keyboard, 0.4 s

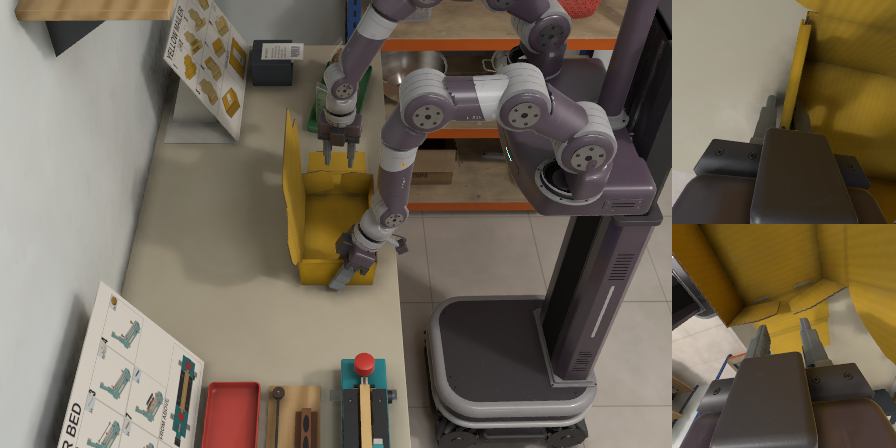R 8 1246 1371, -1 100 0, -99 -1 15, 43. L 2 1322 1072, -47 88 -10, -3 10 99, 22. Base. Camera 1344, 0 73 68, 100 0 0

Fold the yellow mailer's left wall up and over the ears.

R> d3 f3 w31 e16 x14 L> x1
